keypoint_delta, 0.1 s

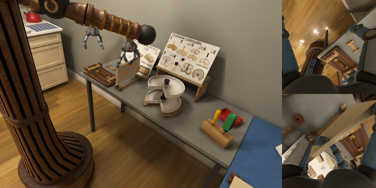R -42 652 1364, 2 100 0, -82 1 58, 14, tips 0 -18 178, 142 0 159, 0 16 178, -138 0 162. L -413 677 1731, 0 100 0, 65 0 76, 161, tips 0 92 179, 146 0 157, 0 -89 179, -146 0 158. Base. Camera 866, 5 58 81, 100 -9 0

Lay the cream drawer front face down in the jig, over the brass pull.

R459483502505498508523501485t500520487i498500501m500470479r500499500 L500500500489500488510500512t500493500i500500500m500512500r500500500 B500500500
